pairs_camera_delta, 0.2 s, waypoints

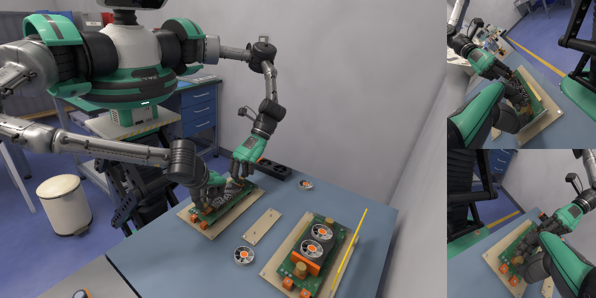R -52 147 616, -1 88 47, 40 -43 81, 11, tips 13 35 123, 24 60 125, 6 61 124, -10 41 58, -22 41 53. L 56 86 728, -1 88 47, 72 -32 61, 10, tips 18 -36 123, 23 -62 124, 5 -60 124, -10 -41 57, -21 -41 52. Base. Camera 471, 1 -88 -47

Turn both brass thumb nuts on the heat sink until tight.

R: position x=+0 y=+0 z=+0 rotation rx=-0.5 ry=+20.9 rz=+10.8 grip=-11 thumb thumb_x=+5 thumb_y=+15 thumb_z=-6 index index_x=-2 index_y=-8 index_z=-3 middle middle_x=+0 middle_y=-7 middle_z=-3 ring ring_x=+0 ring_y=+1 ring_z=-2 little little_x=+0 little_y=+0 little_z=-1 | L: position x=-1 y=+0 z=-1 rotation rx=-0.3 ry=+20.4 rz=+11.7 grip=-10 thumb thumb_x=-3 thumb_y=-17 thumb_z=-7 index index_x=-1 index_y=+11 index_z=-4 middle middle_x=+1 middle_y=+8 middle_z=-4 ring ring_x=-1 ring_y=-1 ring_z=-1 little little_x=+0 little_y=+0 little_z=-1 | base forward=+0 left=+0 turn_left=+0.0
